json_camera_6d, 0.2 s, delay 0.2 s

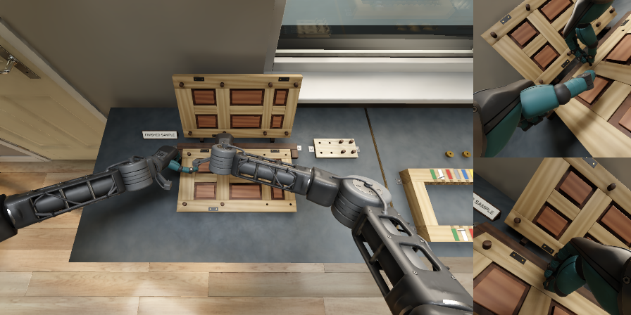R -55 -23 790, 0 35 94, 0 -94 35, 4, tips 15 36 124, 23 53 125, 6 57 126, -10 43 56. L -229 28 764, -1 36 93, -29 89 -35, 0, tips 109 -41 66, 20 -42 64, 5 -40 64, -10 -38 58. Base. Head 0 69. Camera 785, 0 -36 -93
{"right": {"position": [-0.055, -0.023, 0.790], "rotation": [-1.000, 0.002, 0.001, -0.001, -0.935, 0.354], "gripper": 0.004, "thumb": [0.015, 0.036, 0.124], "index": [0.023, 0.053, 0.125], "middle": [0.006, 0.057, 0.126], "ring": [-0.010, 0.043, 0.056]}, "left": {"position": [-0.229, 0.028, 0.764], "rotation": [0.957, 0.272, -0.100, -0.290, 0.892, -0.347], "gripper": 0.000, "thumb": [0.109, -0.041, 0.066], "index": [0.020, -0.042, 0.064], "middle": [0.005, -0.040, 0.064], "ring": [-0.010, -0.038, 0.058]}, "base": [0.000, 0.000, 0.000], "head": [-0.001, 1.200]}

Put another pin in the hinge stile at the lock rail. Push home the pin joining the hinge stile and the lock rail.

{"right": {"position": [-0.054, -0.023, 0.791], "rotation": [-1.000, 0.002, 0.002, -0.001, -0.934, 0.357], "gripper": 0.007, "thumb": [0.015, 0.033, 0.124], "index": [0.023, 0.055, 0.125], "middle": [0.006, 0.059, 0.126], "ring": [-0.010, 0.042, 0.056]}, "left": {"position": [-0.229, 0.028, 0.764], "rotation": [0.957, 0.272, -0.100, -0.290, 0.892, -0.348], "gripper": 0.000, "thumb": [0.109, -0.041, 0.066], "index": [0.020, -0.041, 0.064], "middle": [0.005, -0.040, 0.065], "ring": [-0.010, -0.038, 0.058]}, "base": [0.000, 0.000, 0.000], "head": [0.000, 1.200]}
